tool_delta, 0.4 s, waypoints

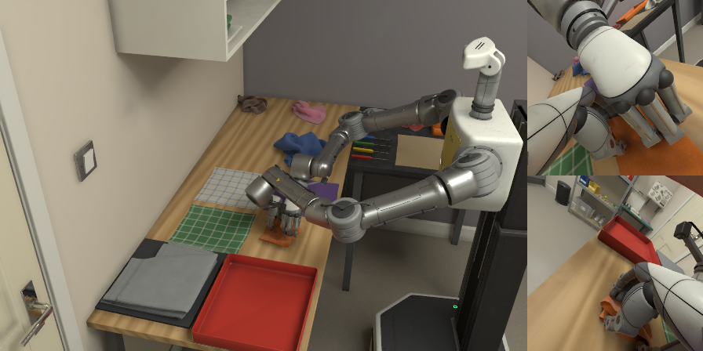R 115 1174 1528, 0 100 -1, -36 -1 -93, 36, tips 14 25 134, 25 76 135, 6 77 135, -12 77 131. L 40 1175 1564, 0 100 1, -35 1 -93, 36, tips 14 -25 134, 25 -77 136, 6 -77 135, -11 -77 131. Base. Camera 1195, 0 53 85, 100 0 0

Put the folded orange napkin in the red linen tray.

R500501467500500500501t500500500i500501500m500500500r500499500 L499502466500500501499t500501500i500500500m500500500r500500500 B500500500
